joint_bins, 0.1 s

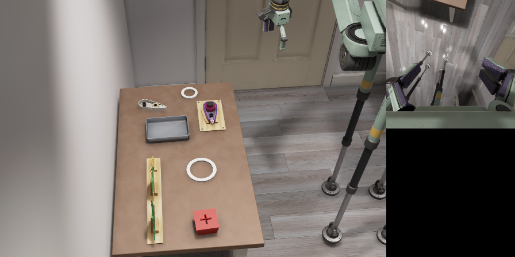R joints 86 111 -56 124 -53 103 28, 528 -88 1021, 0 0 -100, 35 -94 0, 120. Torso joints 599. Base. Camera 737 1455 2108, 5 -69 -72, -100 -6 -2

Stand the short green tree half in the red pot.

127 128 127 128 128 128 128 255 128 130 129 128
